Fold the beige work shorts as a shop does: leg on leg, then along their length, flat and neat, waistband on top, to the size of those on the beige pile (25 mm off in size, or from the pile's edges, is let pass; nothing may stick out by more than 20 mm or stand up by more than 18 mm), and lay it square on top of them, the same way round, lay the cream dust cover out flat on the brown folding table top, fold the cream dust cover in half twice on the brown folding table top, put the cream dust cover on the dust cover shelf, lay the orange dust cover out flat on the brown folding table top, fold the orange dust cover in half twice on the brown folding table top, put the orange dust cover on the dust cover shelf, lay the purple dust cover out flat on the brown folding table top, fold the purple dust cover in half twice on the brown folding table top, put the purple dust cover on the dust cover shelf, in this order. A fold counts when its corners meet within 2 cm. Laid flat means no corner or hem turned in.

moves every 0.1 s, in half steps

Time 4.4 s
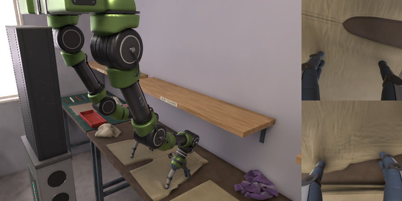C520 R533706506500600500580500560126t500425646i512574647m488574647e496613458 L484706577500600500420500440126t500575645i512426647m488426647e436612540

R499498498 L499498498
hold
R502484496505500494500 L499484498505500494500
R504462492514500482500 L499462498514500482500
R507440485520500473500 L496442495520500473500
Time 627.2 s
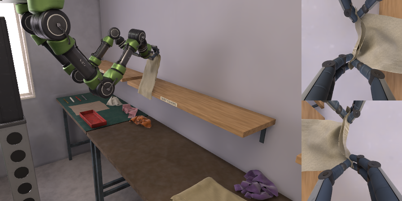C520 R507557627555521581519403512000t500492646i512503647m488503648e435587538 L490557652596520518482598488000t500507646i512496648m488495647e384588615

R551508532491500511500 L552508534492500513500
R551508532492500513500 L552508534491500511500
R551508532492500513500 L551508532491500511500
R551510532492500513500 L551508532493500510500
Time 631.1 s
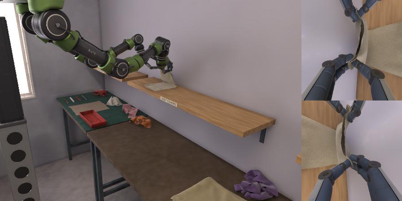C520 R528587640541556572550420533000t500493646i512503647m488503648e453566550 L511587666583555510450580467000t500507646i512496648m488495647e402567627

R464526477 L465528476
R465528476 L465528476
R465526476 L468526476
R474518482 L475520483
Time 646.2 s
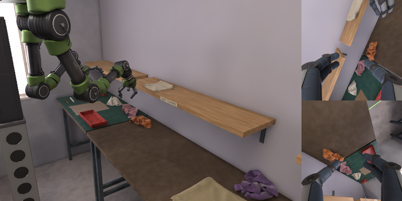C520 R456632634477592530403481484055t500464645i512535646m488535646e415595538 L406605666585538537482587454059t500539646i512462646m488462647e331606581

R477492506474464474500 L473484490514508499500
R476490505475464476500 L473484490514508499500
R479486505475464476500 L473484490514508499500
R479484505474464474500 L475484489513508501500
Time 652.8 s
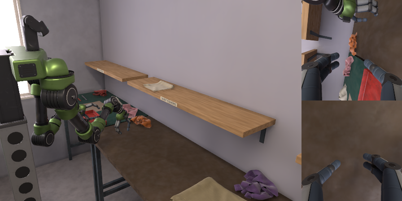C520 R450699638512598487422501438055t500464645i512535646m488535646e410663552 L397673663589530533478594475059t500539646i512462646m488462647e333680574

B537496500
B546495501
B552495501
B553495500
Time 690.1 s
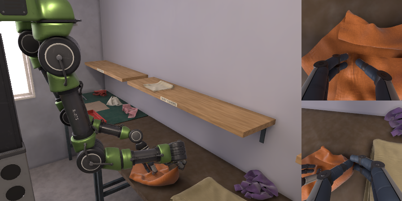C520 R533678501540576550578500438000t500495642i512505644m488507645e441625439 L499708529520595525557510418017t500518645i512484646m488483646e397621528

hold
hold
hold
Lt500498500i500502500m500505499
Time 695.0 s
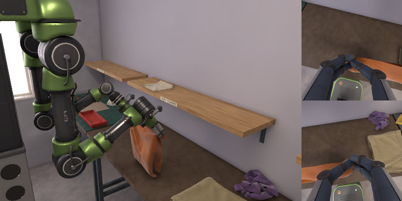C520 R507637508550582528549500413000t500495642i512505644m488507645e423626433 L472639556539585535568500426000t500505643i512496645m488494645e363626527

R450418502500520503500 L458408521505498494500t500484491i500512494m500514493
R446424500498520504500 L455412520t500483490i500513493m500515493
R437448489494514512500 L442438505496498505500t500488494i500509496m500511495
R428476476491508521500 L430470489486498515500t500494497i500504498m500506497
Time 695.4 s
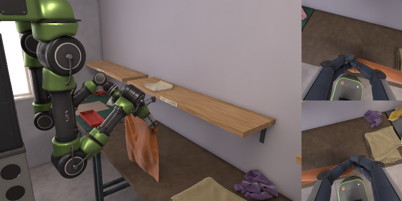C520 R499627508549584522541500409000t500495642i512505644m488507645e423626433 L465627559539585536568500427000t500506643i512496645m488494645e363626527

R421498466487504529500t500505498i500497499m500493497 L418496475479498522500t500492497i500505498m500507497
R415508461485502533500t500508497i500495499m500492497 L413508469476500528500
R413512459483500535500t500510496i500494498m500490496 L411512466474500529500t500489495i500508496m500509496
R413514459484500536500t500512494i500492497m500488495 L413514465474500529500t500487493i500510495m500511495
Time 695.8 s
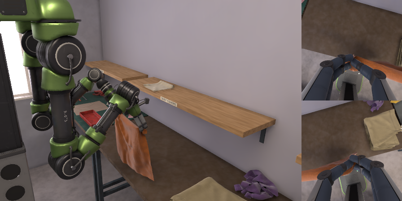C520 R485628502534593515539500408000t500495642i512503644m488507645e421626431 L451628554527593525568500427000t500506644i512495645m488494645e360626525

R415514458484500536500t500515492i500490495m500485493 L413514465474500529500t500485492i500512494m500513494
R419512460485500533500t500517490i500489494m500483492 L417514467476500528500t500483490i500513493m500514493
R440510469489500525500 L438510476481500521500t500481489i500515492m500516492
Ri500490495 L462506485
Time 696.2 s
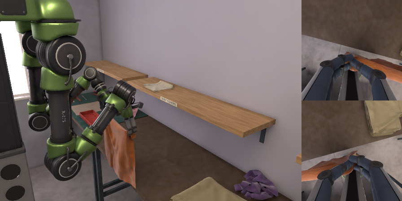C520 R473630496518598508539500408000t500496642i512501643m488507645e419626429 L439630549514598513568500427000t500505643i512495645m488495645e357626523

R484502492
hold
R499500498
hold
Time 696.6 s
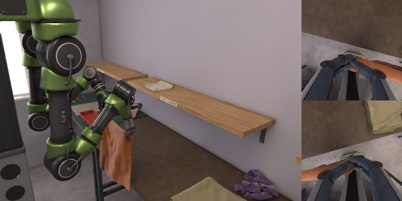C520 R472630496516598507539500408000t500496642i512501643m488507645e419626428 L438631548513599511568500427000t500505643i512495645m488495645e356626523

hold
hold
hold
R500524500503498493500 L500524500506500495500
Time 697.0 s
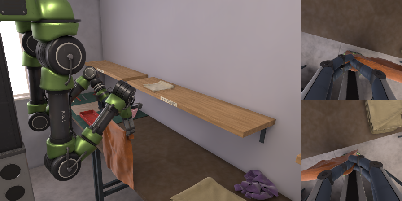C520 R472630496516598507539500408000t500496642i512501643m488507645e419626429 L438631548513599511568500427000t500505643i512495645m488495645e357626523

R501550502506498488500 L502548499510500490500
R501570502507498483500 L500568497513500488500
R500578500508500480500 L500576497514500485500
R500580500509500479500 L499578498515500484500
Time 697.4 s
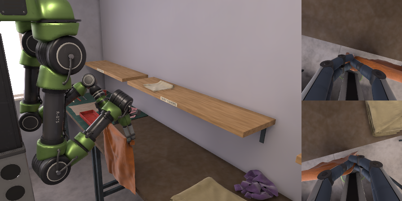C520 R473640496524596510539500408000t500496642i512501643m488507645e412624422 L439640548519597517568500427000t500505643i512496645m488495645e347624519

R504582502509500479500 L503582500515500484500
R515580507509500481500 L513580508515500484500
R526578516507500483500 L525578517514500485500
R535574521507500483500 L532576524514500485500
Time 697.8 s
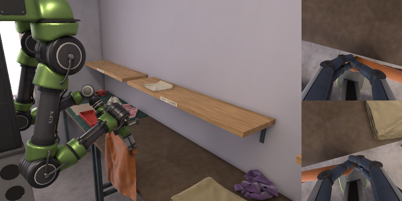C520 R475652498533593514539500408000t500496642i512501643m488507645e405622414 L441653550526593524568500427000t500505643i512496645m488495645e338622516

R538574525507500483500 L537574527513500488500
R538574525508498484500 L539574526513500488500
R538576525508498484500 L539572526513500488500
R539574523508500484500 L538574525512500486500
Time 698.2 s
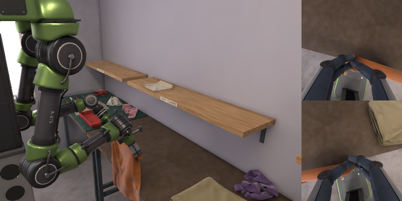C520 R481664502541590518540500408000t500496642i512501643m488507645e406622414 L447664554532590530568500427000t500505643i512496645m488495645e338622516

R540572525505500484500 L539574526511500487500
R548570532507500485500 L548570532511500487500
R557566538505500486500 L557566538510500490500
R565564542505500489500 L565562542509500491500
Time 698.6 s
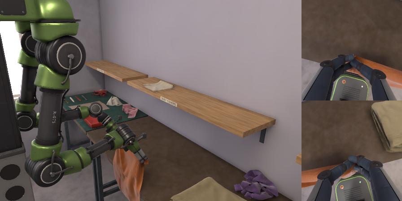C520 R489674507547586520539500408000t500496642i512501643m488507645e409623417 L455675559537586535568500427000t500505643i512496645m488495645e342623518

R569562544505500489500 L567562545507500493500
R571562543505500489500 L568560547507500493500
R571562543505500489500 L567560545507500493500
R571560543505500489500 L567560545509500491500
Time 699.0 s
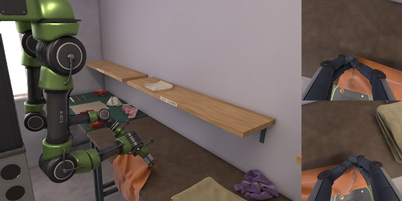C520 R500684514551583522539500408000t500496642i512501643m488507645e416625425 L466684566540583538568500427000t500505643i512496645m488495645e352625522

R569558544505500489500 L566558543509500491500
R569550544503500490500 L566552546507500493500
R568544542504500492500 L566542546507500493500
R568538542504500492500 L564536545507500493500
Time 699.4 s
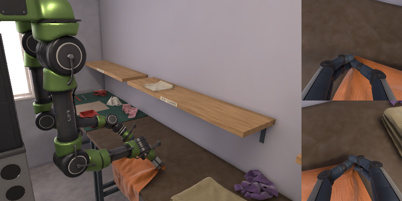C520 R511692522555580524540500408000t500496642i512501643m488507645e425626434 L477693573544580541568500427000t500505643i512496645m488495645e363626527

R567534541506500491500 L565532542507500493500
R567532541505500489500 L565532542507500493500
R567532541505500489500 L566532543507498493500
R567534541503500490500 L564532545507498493500
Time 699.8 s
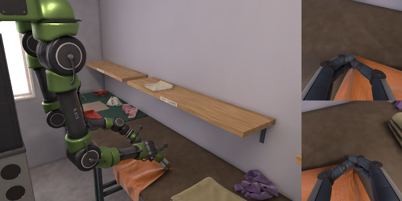C520 R521698528559577526540500408000t500496642i512501643m488507645e434626442 L488698580547577544568500427000t500505643i512496645m488495645e375626532

R564532540503500490500 L563530543507500493500i500514493
R559526537504500492500 L555526539507500493500
R551518532504500492500 L550520535506500495500
R546514529503500493500 L544516530506500495500
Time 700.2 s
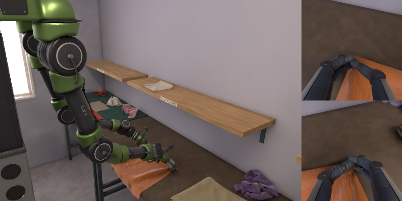C520 R531702535562573527540500408000t500496642i512501643m488507645e443624451 L497702586549574546569500427000t500505643i512496645m488495645e386623538

R543512526503500493500 L543512528
R543510526503500493500 L540512528504500495500
R542510527503500493500 L540510528504500495500
R542510527 L540512528504500495500
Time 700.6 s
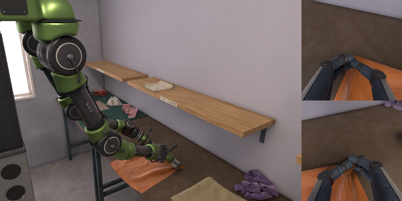C520 R538704539565571528540500408000t500496642i512501643m488507645e451620457 L504704591551572548568500427000t500505643i512496645m488495645e396620543

R540510525502500496500 L539510526505500496500
R529506516502500496500 L527506520
R516502508
L502500503502500499500
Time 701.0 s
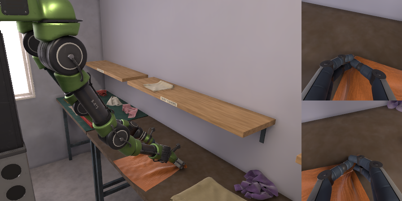C520 R542705542566569529540500408000t500496642i512501643m488507645e459616463 L508706594552570549568500427000t500505643i512496645m488495645e404616547

hold
hold
hold
hold
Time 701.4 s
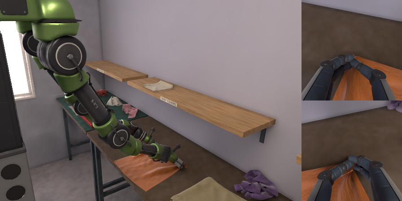C520 R542705542566569529540500408000t500496642i512501643m488507645e459616464 L508706594552570549568500427000t500505643i512496645m488495645e405615548

hold
hold
hold
hold
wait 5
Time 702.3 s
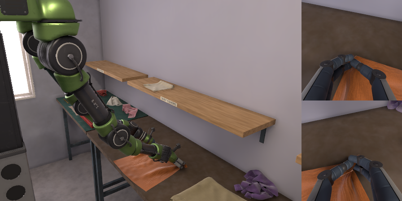C520 R543705542566569529540500408000t500496642i512501643m488507645e459616464 L508706594552570549568500427000t500505643i512496645m488495645e405615548

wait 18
R497500500 L504498502
R498502501 L510498503
R500502503 L515500507
R502502503 L517500507
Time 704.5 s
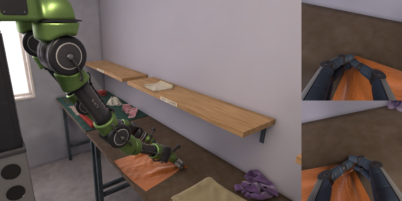C520 R543706542566569529540500408000t500496642i512501643m488507645e460615465 L510706594552570549568500427000t500505643i512496645m488495645e407614549

R504502505t500514492i500492496m500485493 L519502509
R504502505t500509496i500497499m500490496 L516500508t500484491i500513494m500514493
Rt500505498i500501500m500493497 Lt500489494i500508496m500510495
Ri500499500 Lt500494497i500505498m500506497
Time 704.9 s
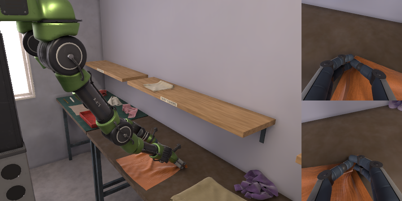C520 R543707543566569529540500408000t500496642i512502644m488507646e462613467 L513707596552570549568500427000t500505643i512496645m488495645e416608553

Rt500505498m500493497 Lt500492497m500507497
Ri500498499 L497496500
Lt500490495i500508496m500509496
Lt500488493i500510495m500511495
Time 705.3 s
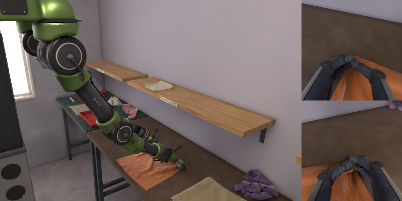C520 R543707543566569529540500408000t500496643i512503644m488507646e462613467 L513707596552570549568500427000t500505643i512495645m488494646e417607554

Lt500485492i500511494m500513494
Lt500483491i500513494m500514493
Lt500481489i500515492m500516492
R498496497
Lt500484491i500513494m500514493
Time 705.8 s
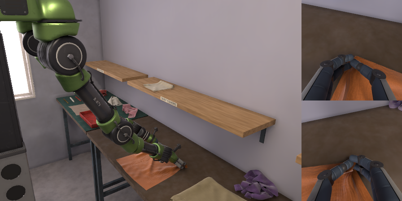C520 R543707543566569529540500408000t500496643i512503644m488507646e462613467 L513707596552570549568500427000t500505643i512496645m488494645e417607554

Lt500487494i500510496m500512495
Lt500485492i500512494m500513494
Lt500483490i500514493m500515493
Lt500481489m500516492
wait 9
L496498498502500499500t500482490
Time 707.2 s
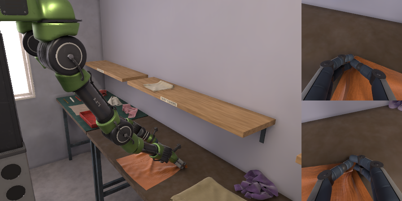C520 R543706543566569529540500408000t500496643i512503644m488507646e462613467 L513707596552570549568500427000t500505643i512496645m488494645e417607554

R500498497t500499500i500503501m500498499 L494498499504498495500t500490494i500507496m500508495
R502498499t500489502i500512502m500508500 L494498502505498494500t500506500i500493500m500494500
R503500498t500482503i500516502m500514501 L492496503505498494500t500517502i500485501m500485501
R502500499t500483502i500516502m500515501 L492496503505500494500t500519503i500483502m500483502
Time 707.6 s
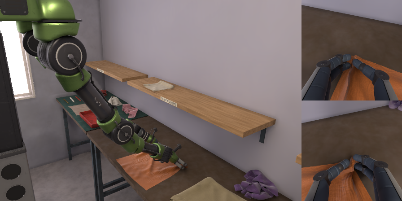C520 R544707543566569529540500408015t500483645i512515646m488515646e463613467 L513707597554567551569500427010t500515644i512487645m488488645e418606554

R500500497t500490501i500510501 L491496504505500494500i500486501m500483502e504496505
R501498494m500507501 L489496505t500505501i500493501m500487502e502496506
R504498492m500506501 L487498509503500498500i500498500m500490501
R506498488m500506501 L487498512m500492501
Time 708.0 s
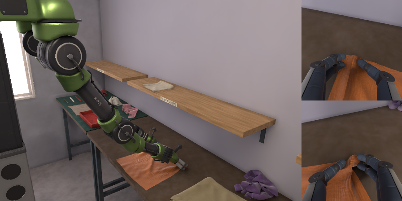C520 R545707543566569529540500408028t500477645i512522647m488520646e464612468 L512707598555565553569500427029t500523646i512478647m488476646e418606555

R506498488 L485498516m500494501
R506498488m500505502 L486498518
R505496489 L485496516m500496502e486508505
R503484490 L488486511m500497502e453536482
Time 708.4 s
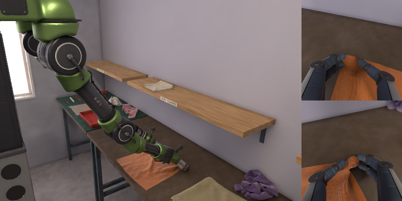C520 R546707541566569529540500408029t500477645i512522647m488523647e464612467 L510706600555564553569500427030t500523646i512478646m488475646e417605556

R501470492 L491472504m500498502e427558464
R500454493 L491456501
R498442494m500498499 L490440500m500504499
R492434486m500497499 L479434498500500500500m500505499
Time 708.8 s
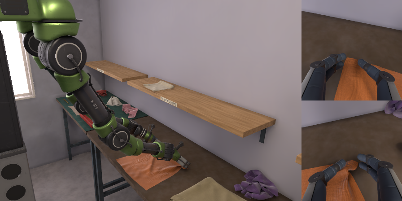C520 R546700541566569529540500408030t500477645i512522647m488524647e459616462 L510701601555565552568500427030t500523646i512478646m488474647e405614550

R483430473498500501500 L463430497497500502500
R472428458498500504500 L445428496494500505500
R466426450496502505500 L432424495491500509500
R464426444496502505500 L425424492491500509500
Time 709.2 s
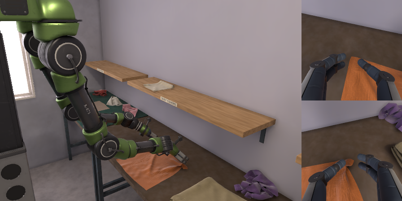C520 R542689535564571528540500408029t500477645i512522647m488523647e449622454 L502690600554568550568500427029t500523646i512478646m488477647e392621543

R463426443496502505500 L424424494493498510500
R465428441496500505500 L424426494493498510500
R463428443496500505500 L425426492493498510500
R469438451498500504500 L434438494493498507500
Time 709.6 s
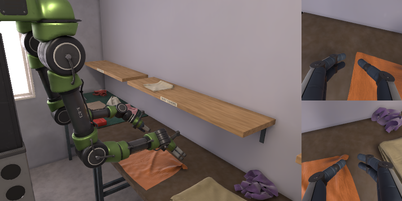C520 R537678526562573527540500408029t500477645i512522647m488523647e440625446 L490678599550573547568500427029t500523646i512478646m488477647e380625538

R478458466 L456458494
L476478498497500502500
R495490494
hold
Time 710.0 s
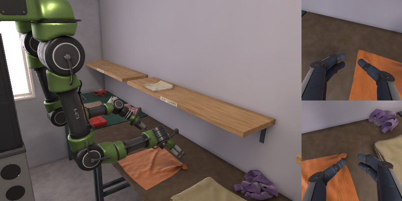C520 R535674523562574527540500408029t500477645i512522647m488523647e436626443 L486675599549574546569500427029t500523646i512478646m488477647e376625536

hold
hold
B503500500
B512502500
